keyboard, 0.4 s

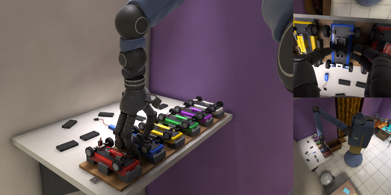R -14 372 722, 8 99 9, -61 12 -78, 59, tips 0 -41 169, 15 40 171, -15 40 171. Base. Camera 1231, 1 31 95, 100 -3 0

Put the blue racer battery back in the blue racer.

> a1 r30 w1 z8 thumb 0 -3 3 index 0 3 1 middle 0 3 1
